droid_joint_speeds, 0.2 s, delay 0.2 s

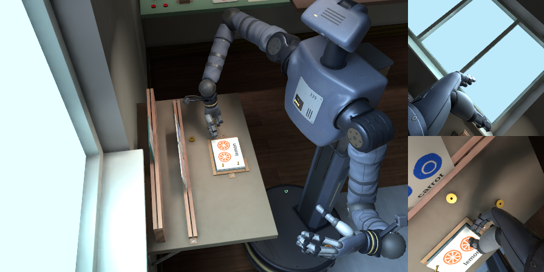R joints 31 83 -73 118 77 -52 133, 328 -309 52, 5 76 -64, -19 -62 -76, 18, tips 15 30 124, 24 63 125, 7 64 125, -10 40 66, -21 40 59. L joints -3 12 62 128 104 -70 36, 392 380 443, 48 -87 13, -83 -50 -26, 96, tips 15 12 123, 21 -106 124, 4 -106 125, -13 -107 122, -28 -104 102. Torso joints 785. Camera 826 687 1313, -27 -60 -75, -90 43 -2

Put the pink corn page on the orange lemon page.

[0.15, 0.02, 0.14, 0.18, -0.27, -0.12, -0.20, 0.82, 0.000, 0.000, 0.000, 0.000, 0.000, 0.000, 0.000, 0.000, 0.000, 0.000, 0.000, 0.000, 0.000, 0.000, 0.000, 0.00, 0.00, -0.01, 0.01, -0.01, 0.01, 0.00, 0.00, 0.000, 0.000, 0.000, 0.000, 0.000, 0.000, 0.000, 0.000, 0.000, 0.000, 0.000, 0.000, 0.000, 0.000, 0.000, 0.000]
